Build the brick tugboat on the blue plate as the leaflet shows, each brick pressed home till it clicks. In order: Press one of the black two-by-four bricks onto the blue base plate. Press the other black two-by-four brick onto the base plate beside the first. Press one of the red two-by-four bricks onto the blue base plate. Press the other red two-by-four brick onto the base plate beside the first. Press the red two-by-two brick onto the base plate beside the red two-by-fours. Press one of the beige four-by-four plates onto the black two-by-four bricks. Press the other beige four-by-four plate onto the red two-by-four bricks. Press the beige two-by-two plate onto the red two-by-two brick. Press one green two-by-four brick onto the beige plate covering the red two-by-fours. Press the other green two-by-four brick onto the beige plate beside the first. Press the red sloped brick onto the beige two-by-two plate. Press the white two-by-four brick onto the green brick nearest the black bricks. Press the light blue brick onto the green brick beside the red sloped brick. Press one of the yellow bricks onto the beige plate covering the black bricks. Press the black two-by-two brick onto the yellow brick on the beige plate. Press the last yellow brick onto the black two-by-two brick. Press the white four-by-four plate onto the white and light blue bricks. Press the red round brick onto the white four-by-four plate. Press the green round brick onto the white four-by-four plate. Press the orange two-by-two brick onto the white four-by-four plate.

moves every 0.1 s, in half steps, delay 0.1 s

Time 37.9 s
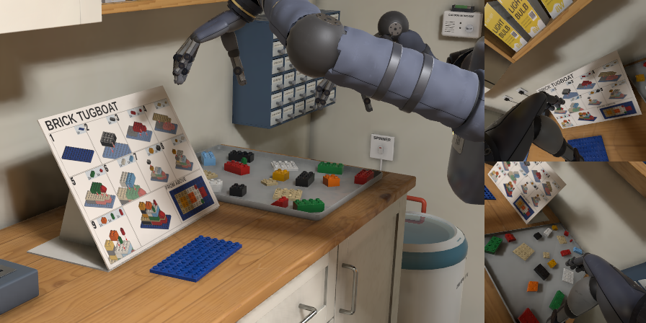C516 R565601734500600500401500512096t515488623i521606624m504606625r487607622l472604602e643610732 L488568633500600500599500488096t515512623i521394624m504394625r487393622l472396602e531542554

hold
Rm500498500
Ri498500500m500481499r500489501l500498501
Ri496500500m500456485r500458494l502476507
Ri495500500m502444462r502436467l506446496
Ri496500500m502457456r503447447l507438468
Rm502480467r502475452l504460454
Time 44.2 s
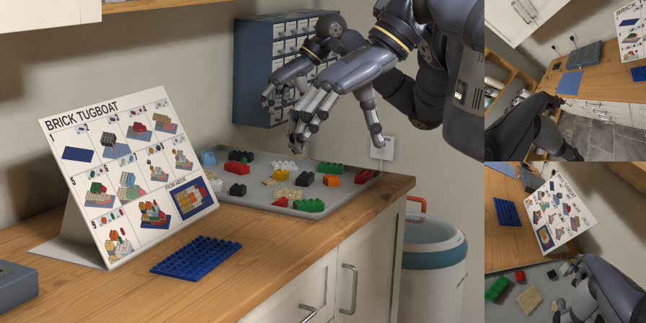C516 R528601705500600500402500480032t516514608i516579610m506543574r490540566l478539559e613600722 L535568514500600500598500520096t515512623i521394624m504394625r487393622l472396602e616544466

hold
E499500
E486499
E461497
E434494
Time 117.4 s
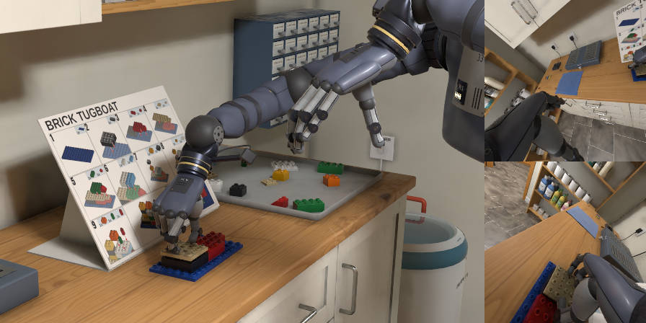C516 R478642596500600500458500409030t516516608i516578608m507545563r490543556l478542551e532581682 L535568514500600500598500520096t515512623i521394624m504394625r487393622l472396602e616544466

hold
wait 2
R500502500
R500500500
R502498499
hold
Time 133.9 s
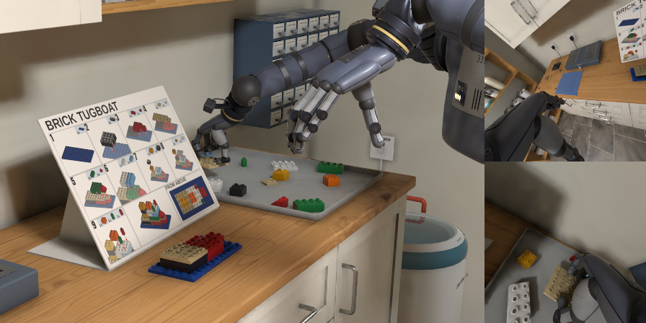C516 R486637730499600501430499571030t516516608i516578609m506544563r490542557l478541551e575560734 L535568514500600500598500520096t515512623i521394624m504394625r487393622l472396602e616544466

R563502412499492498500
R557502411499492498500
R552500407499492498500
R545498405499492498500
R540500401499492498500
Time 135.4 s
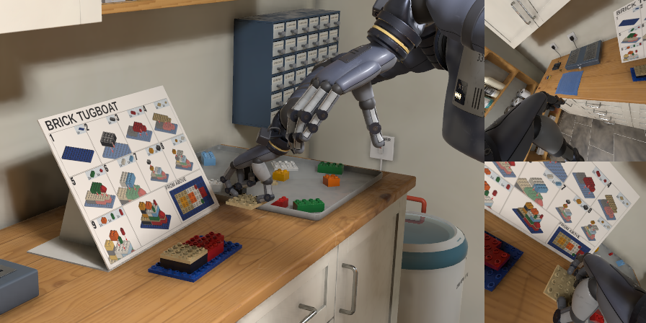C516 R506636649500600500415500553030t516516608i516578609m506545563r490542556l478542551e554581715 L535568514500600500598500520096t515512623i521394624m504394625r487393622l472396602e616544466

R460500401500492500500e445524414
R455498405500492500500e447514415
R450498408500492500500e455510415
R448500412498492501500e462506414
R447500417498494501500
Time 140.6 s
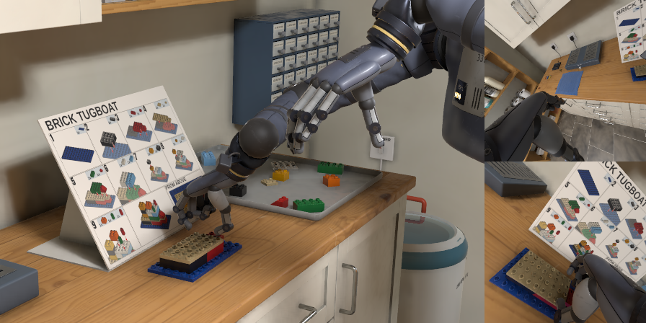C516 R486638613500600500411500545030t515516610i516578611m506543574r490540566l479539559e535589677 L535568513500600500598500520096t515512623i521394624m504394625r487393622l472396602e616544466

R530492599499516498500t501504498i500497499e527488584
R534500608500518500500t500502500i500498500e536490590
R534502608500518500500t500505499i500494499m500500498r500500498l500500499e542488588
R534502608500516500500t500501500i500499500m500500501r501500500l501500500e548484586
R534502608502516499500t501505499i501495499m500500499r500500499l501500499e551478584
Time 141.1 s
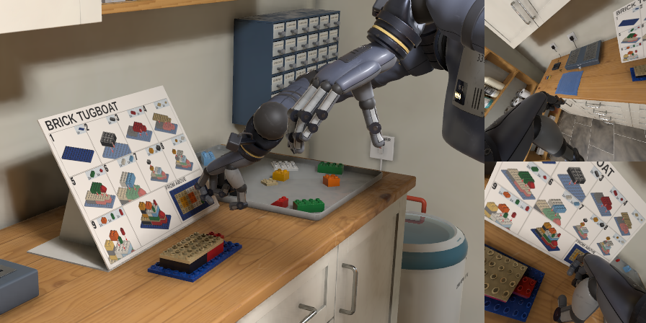C516 R494635640500600499418500558024t516520607i517573607m506543573r490540565l478539559e543586698 L535568514500600500598500520096t515512623i521394624m504394625r487393622l472396602e616544466

R534502608502518499500t501500500i500501501m500500501r500500501l500500501e552472578
R531502607500518500500l500500501e557466575
R533504609500518500500t500498500e562460571
R534504608500518500500i500501500e563454566
R533502606500516500500
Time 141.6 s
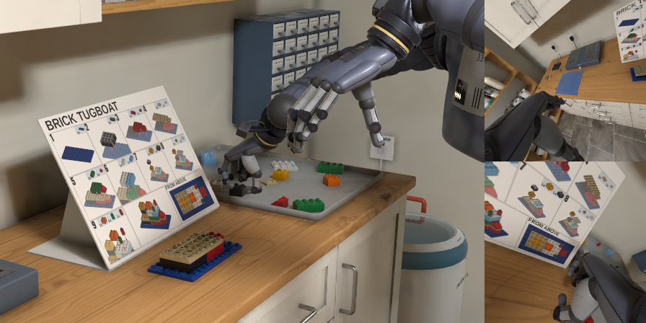C516 R505636672499600500430500572023t517521606i517573608m506543574r490540566l479539560e562575724 L535568514500600500598500520096t515512623i521394624m504394625r487393622l472396602e616544466

R533502606502516499500
R534502608502518499500
R534502608500518500500
R534502608500518500500
R534502608500518500500
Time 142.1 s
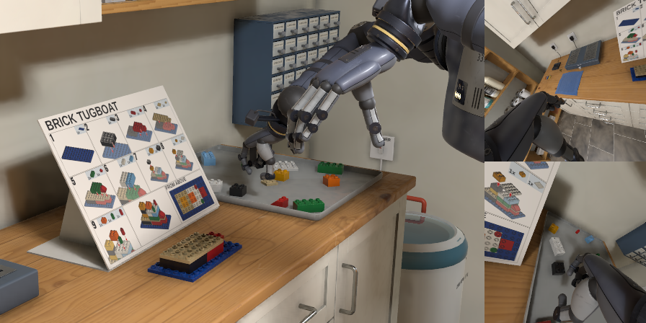C516 R514637702500600500443500582023t517520606i517574608m506543574r490540566l479539560e579558736 L535568514500600500598500520096t515512623i521394624m504394625r487393622l472396602e616544466

R533502606500516500500
R530504601500516500500
R526512582500514500500
R520518559502510499500
R510512532
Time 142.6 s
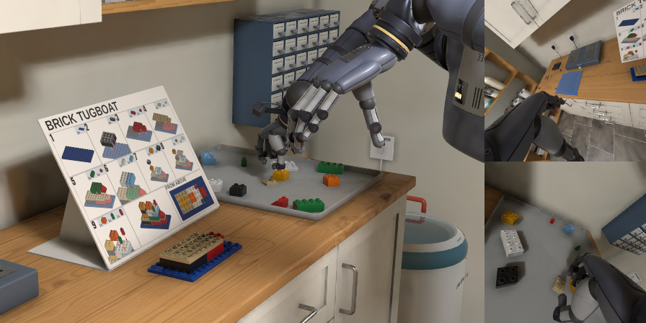C516 R521639724499600500453500589023t517520606i517574608m506543574r490540566l479539560e589545739 L535568514500600500598500520096t515512623i521394624m504394625r487393622l472396602e616544466

hold
R500500500500500500500
hold
R499504498t500504500i500496500
R497526500500498500500t500505500i500495500
R496546501i500495500
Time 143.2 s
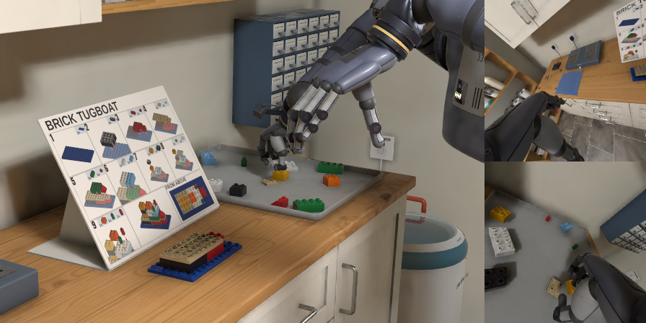C516 R522641727500600500454500589021t517522606i517572608m506543574r490540566l479539560e589546739 L535568514500600500598500520096t515512623i521394624m504394625r487393622l472396602e616544466

R497544500500498500500i501495500
R500530500i501495500
Rt501501500i501495500
Rt501502500i501495500
R500500500t500504500i500495500
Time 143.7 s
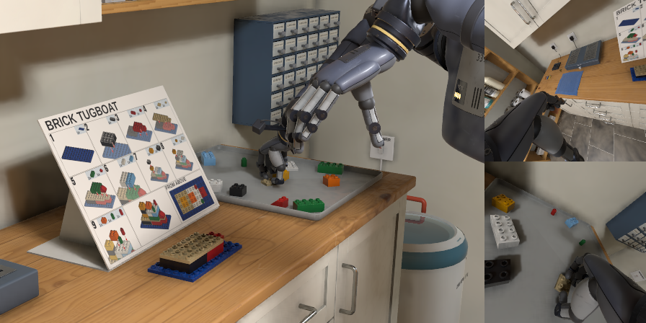C516 R521649727500600500453500588013t517526606i518564608m506543574r490540566l479539560e586550738 L535568514500600500598500520096t515512623i521394624m504394625r487393622l472396602e616544466

Rt500504500i500495500
Rt500504500i500495500
Rt500499500i500499500
Rt501503499i501497498m500500499r500500499l500500499
Rt500506497i501494496m500500497r500500497l500500497
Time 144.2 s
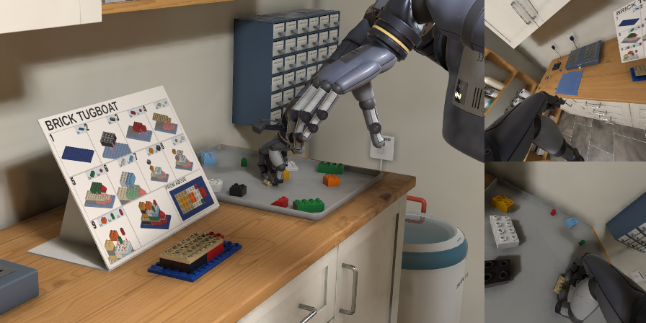C516 R521649727500600500453500588009t517528607i518560608m506543574r490540566l479539560e586550738 L535568514500600500598500520096t515512623i521394624m504394625r487393622l472396602e616544466

Rt501508497i502493496l501500497
Rm500500497r500500497
R500496500t501507496i502490495m500500497r500500497l501501497
R499470496t500507496m500500497
R495442486500498500500
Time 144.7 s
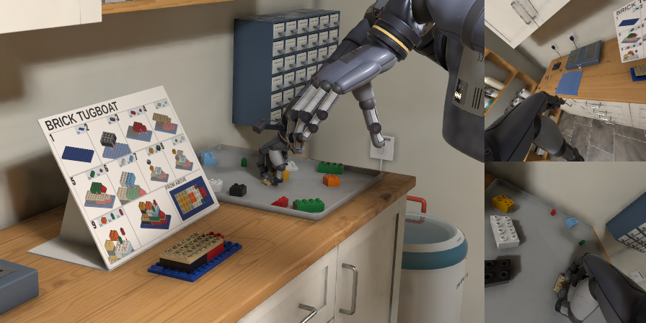C516 R521646726500600500453500588008t518530607i518561609m506543569r490540561l479540555e587548738 L535568514500600500598500520096t515512623i521394624m504394625r487393622l472396602e616544466

R488444455500492500500m500500497r500500497l500500498
R478462420500486500500
R470482401500484500500
R468494398500484500500m500500497r500501498l500501498
R469500397499482498500
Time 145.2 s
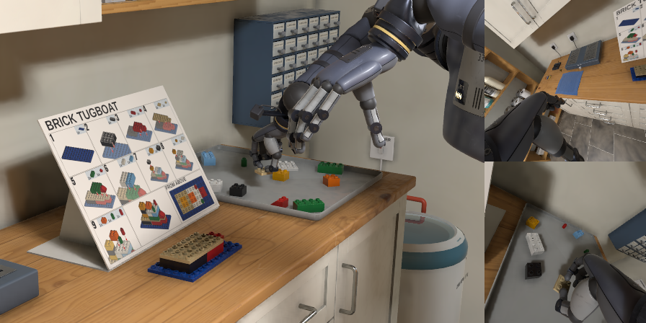C516 R516637709500600500445500583008t518530607i518561609m506543566r490540559l479540553e584551738 L535568514500600500598500520096t515512623i521394624m504394625r487393622l472396602e616544466

R469500397500482500500e446562475
R472498397500484500500m500501499r500501499l500501499e440560466
R471498396500484500500
R471500396500482500500
R469498397500482500500m500501499r499501499
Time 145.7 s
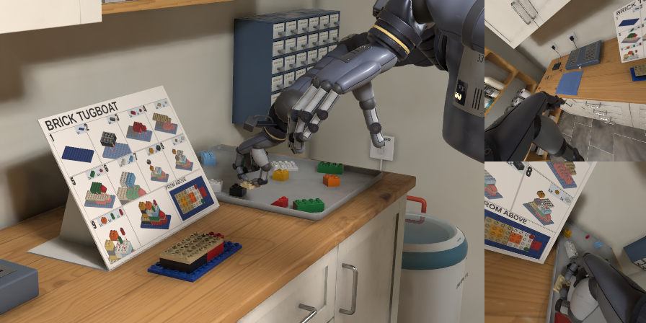C516 R508637681500600500432500573008t518530607i518561609m506544563r490542557l478542551e569569730 L535568514500600500598500520096t515512623i521394624m504394625r487393622l472396602e616544466

R470498399500484500500
R470498399498484501500
R470500399498482501500e443534433
R470500399500482500500e442528428
R470498399500484500500e447526425
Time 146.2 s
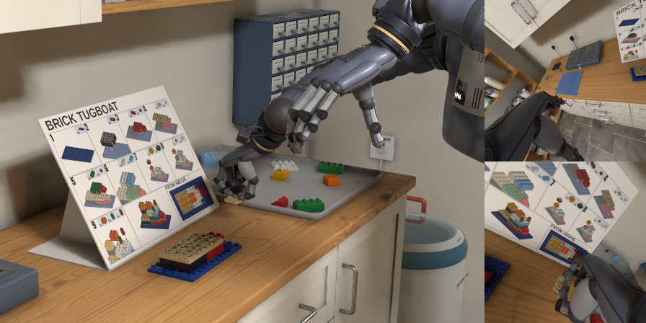C516 R500636653500600500421500561008t518530607i518561609m506545562r490542556l478542551e553582714 L535568514500600500598500520096t515512623i521394624m504394625r487393622l472396602e616544466

R470498399500484500500e452524421
R470498399498484501500e455518419
R474502404498484501500e462514424
R478508423500486500500
R484514445500490500500
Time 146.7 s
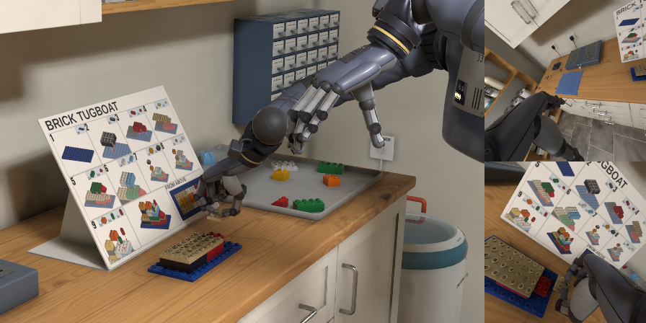C516 R491637624501600500412500548008t518530607i518561609m506545562r490542556l478542551e539588689 L535568514500600500598500520096t515512623i521394624m504394625r487393622l472396602e616544466

R493512473
hold
R501500502
hold
R500502500
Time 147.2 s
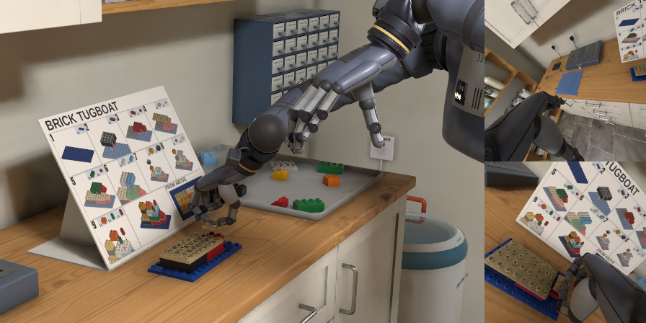C516 R490639621500600500411500546008t518530607i518561609m506545562r490542556l478542551e538589686 L535568514500600500598500520096t515512623i521394624m504394625r487393622l472396602e616544466

R498512501500496500500
R500522503502494499500
R500520503
R500514500500498500500
hold
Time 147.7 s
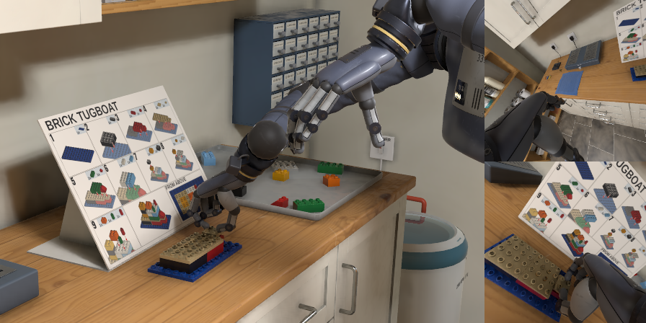C516 R490642621501600501410500543008t518530607i518561609m506545562r490542556l478542551e539590686 L535568514500600500598500520096t515512623i521394624m504394625r487393622l472396602e616544466

hold
hold
R501514502t499505497i501492496r500501500
R501524502t500502499i501497499
R502528503t500499500i500501500r500499500
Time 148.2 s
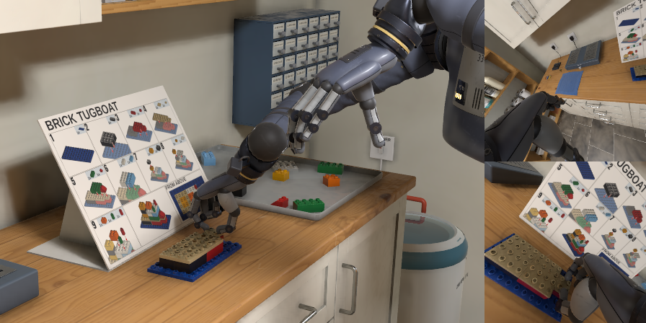C516 R490643621500600500410500543008t518530607i518562608m506545562r490543556l478542551e539591686 L535568514500600500598500520096t515512623i521394624m504394625r487393622l472396602e616544466

R502528503r500499500
R501530502
hold
Rt500501501i500500501m500498512r500499510l501497508
Rt500504500i500497500m500498510r500499508l501498507
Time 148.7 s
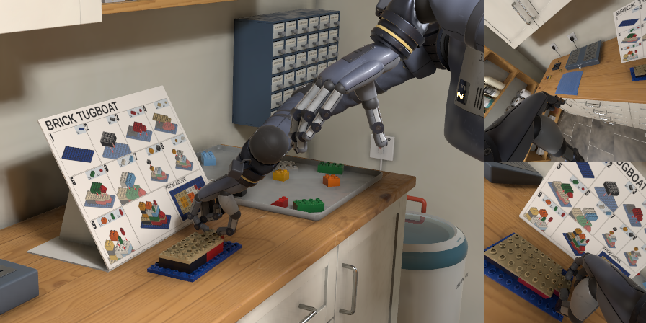C516 R490644621499600500410499543009t518530605i518563606m506545562r490542556l478542551e540591686 L536568514500600500598500520096t515512623i521394624m504394625r487393622l472396602e616544466

Rt501506499i501495499m500499505r500500503l501499503
Rt501507499i501493499m500500497r500500497l500501498
Rt501505499i501495499m500500498r500500498l500500498
R500522503t500502500i500498500m500500501r500500501l500500501
R500516503t500499500i500501500m500500503r500500502
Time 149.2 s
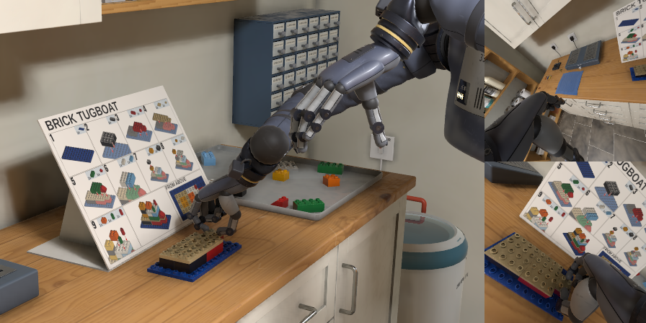C516 R490644621499600500410499543007t518531605i518564606m506543569r490541561l479540555e540591686 L536568514500600500598500520096t515512623i521394624m504394625r487393622l472396602e616544466

R500512503t500497501i500502500r500500502
R500504503t500496502i500503501l500500501
R498492501t499496501r500500501e494490502
R498480501500500500500i499503501
R500480500t499498500m500500501r500500501l501500501
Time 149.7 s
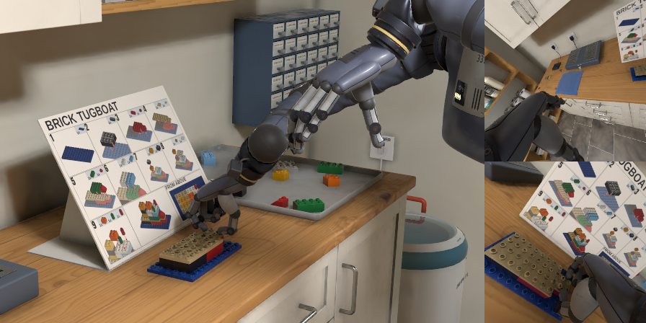C516 R490642621500600500410500543013t517527605i518567606m506543571r490541564l478540557e539590687 L535568514500600500598500520096t515512623i521394624m504394625r487393622l472396602e616544466

Ri499501501m500500502r500500502
R500498500t500499501l500500501
Ri500501501l500500501
R501498502500498500500t500495501i499505501m500501501l500500501
R511482512500486500500t500494500i499506500
R522466524500472500500
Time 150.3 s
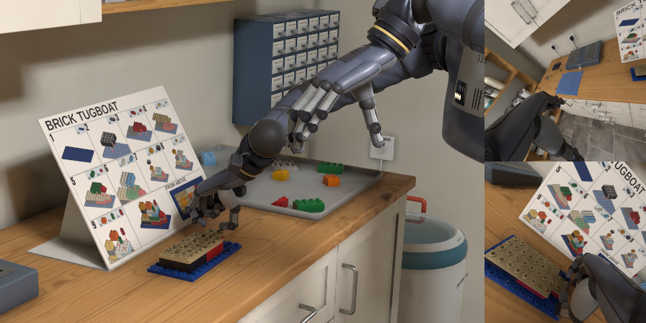C516 R490641621500600500409500541018t517524606i517570608m506543574r490541565l479540559e539589689 L535568514500600500598500520096t515512623i521394624m504394625r487393622l472396602e616544466

R532470539500458500500i500502500
R542486549500446500500l500499501
R547496553500442500500
R547498553499440498500e561450597
R547500553499440498500e565444589
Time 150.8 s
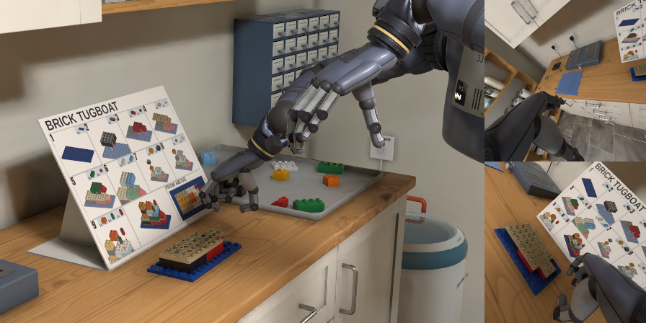C516 R499635631500600501400500503024t517520606i517574608m506544574r490541566l478539560e548582708 L535568514500600500598500520096t515512623i521394624m504394625r487393622l472396602e616544466

R546498551499440498500e567440582
R548498552499440498500e569440571
R546496551498442501500e569440559
R545500554500442500500
R544500552499440498500
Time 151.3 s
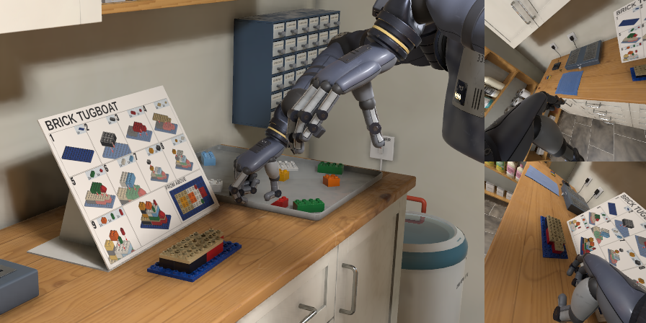C516 R512635645500600501414500449024t517520606i517574608m506544574r490541566l478539560e566566729 L535568514500600500598500520096t515512623i521394624m504394625r487393622l472396602e616544466

R541498547499444498500
R538498544500448500500
R537498545500450500500
R535498544500450500500
R538500544499448498500
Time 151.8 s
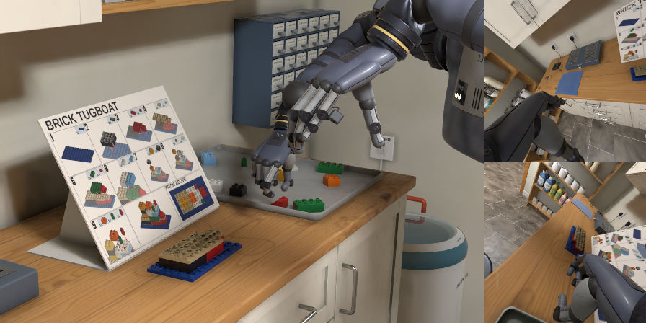C516 R523635659500600501450501413024t517520606i517574608m506544574r490541566l478539560e580555736 L535568514500600500598500520096t515512623i521394624m504394625r487393622l472396602e616544466

R542500546499444498500
R544498549499440498500
R546498548500440500500
R542502546500444500500
R535512539500454500500
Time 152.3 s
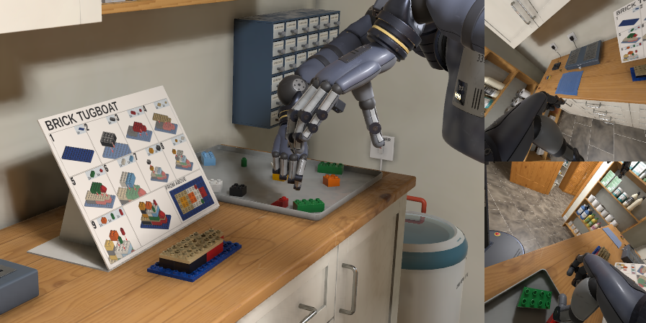C516 R535634671500600500500500400024t517520606i517574608m506544574r490541566l478539560e587550738 L535568514500600500598500520096t515512623i521394624m504394625r487393622l472396602e616544466

R524516527499466498500
R512510514
hold
hold
R500526500503498500500t500501500i500498500
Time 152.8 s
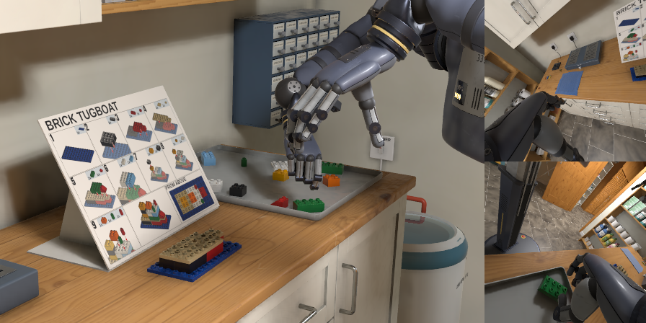C516 R540636678500600499525499403024t517520606i517574608m506544574r490541566l478539560e587550739 L535568514500600500598500520096t515512623i521394624m504394625r487393622l472396602e616544466

R500548500t500505500i500495500
R500546500
R498530501i500495500
R500514500t500502500i500495500
Ri500495500
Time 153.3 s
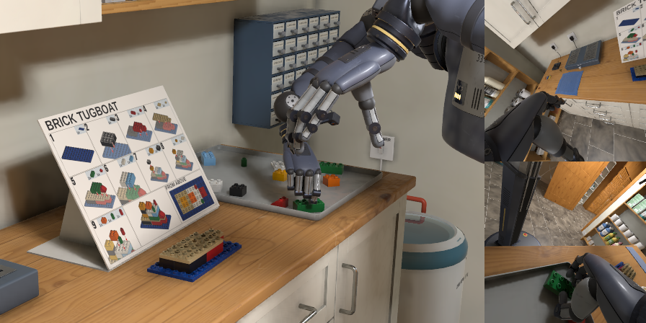C516 R540646678500600500525500403016t517525606i517568608m506544574r490541566l478539560e583553737 L535568514500600500598500520096t515512623i521394624m504394625r487393622l472396602e616544466

Rt501502500i501495500
Rt501503500i501495500
Rt501504500i501495500
Rt500504500i500495500
Rt500501499i500498499
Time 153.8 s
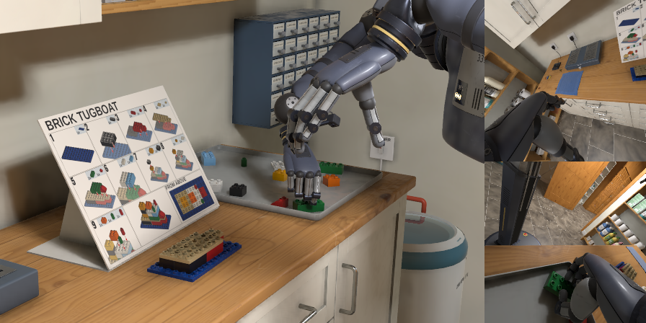C516 R540646678500600500525500403010t518528607i518562608m506544574r490541566l478539560e583553737 L535568514500600500598500520096t515512623i521394624m504394625r487393622l472396602e616544466

Rt500504498i501496497m500500498r500500499l501501498
Rt501508497i502492496m500500497r500500497
Rt500506498i501494497m500500497l501501497
R502496499t500504499m500500497r500500497
R498468494500502500500t500505498i501493497m500500497r500500497l501500498
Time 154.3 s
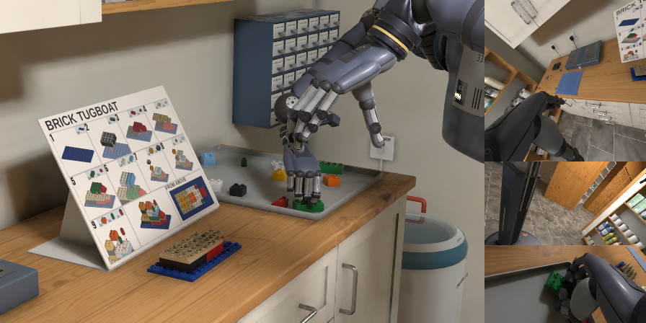C516 R540645678500600501525500403008t518530606i518561608m506544571r490541563l479540558e584553738 L535568514500600500598500520096t515512623i521394624m504394625r487393622l472396602e616544466

R488440486500504500500t500502498i501495498m500500497l500500498
R466444458500512500500m500500497r500500497l500500498
R443464430500520500500m500500497l500500498
R431482416500522500500m500500497r500501498l500501498
R426494412500524500500e429534472
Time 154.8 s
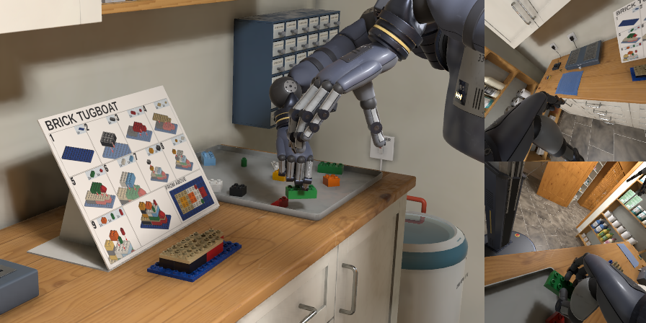C516 R534635669500600501517501401008t518530607i518562608m506544567r490541560l479540554e581554737 L535568514500600500598500520096t515512623i521394624m504394625r487393622l472396602e616544466

R428498411500526500500i501494497r500501499
R431496412498526501500t500503498m500501499r500501498l500501499
R431496412498524501500t500504498i501493497m500501499l500501498
R431496412498524501500t500505497i501492496m500501498
R431496412500526500500t500506497r499501499
